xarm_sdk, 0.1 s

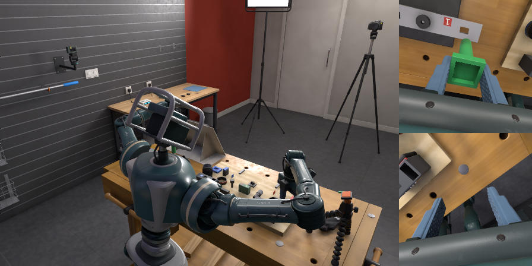R 417 -313 226, 0 0 -100, -31 -95 0, 64. L 433 487 261, -1 -1 -100, 16 -99 1, 41. Base. Camera -499 -788 969, 61 68 -40, 74 -67 -1
right.set_servo_cartesian([416.9, -312.8, 225.5, -179.9, 0.2, -18.2])
right.set_gripper_position(496)
left.set_servo_cartesian([433.2, 487.2, 260.9, 179.7, 0.5, 9.4])
left.set_gripper_position(320)
base.move(0.0, 0.0, 0.0)

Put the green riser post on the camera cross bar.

right.set_servo_cartesian([416.9, -312.9, 225.5, -179.9, 0.2, -18.2])
left.set_servo_cartesian([430.5, 543.8, 261.4, 180.0, 0.4, 9.4])
left.set_gripper_position(243)
base.move(-0.1, 0.1, 0.0)
